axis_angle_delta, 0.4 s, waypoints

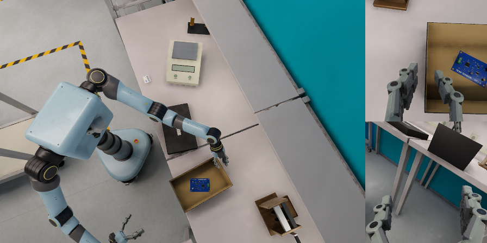R 473 -354 799, 35 91 -21, 87 -24 43, 104. L 799 138 933, 49 -39 -78, -62 -78 0, 31. Camera 649 -56 2103, -13 28 -95, 92 40 -1

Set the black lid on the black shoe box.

right position: 0.0 0.0 10.1; rotation: -0.39 0.92 0.11 0.1
left position: -0.1 0.0 10.9; rotation: 0.58 -0.75 -0.33 0.4
